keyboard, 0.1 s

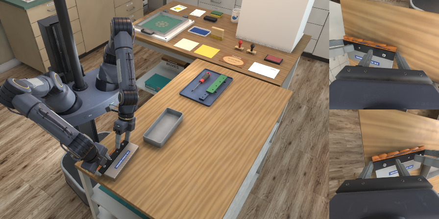R -255 956 722, 16 93 32, 42 -36 83, 66. L -188 957 852, -17 93 -32, 42 36 83, 66. Camera 996, 0 66 75, 100 -1 0

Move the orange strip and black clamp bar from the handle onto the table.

R> r3 x1 L> r3 x1
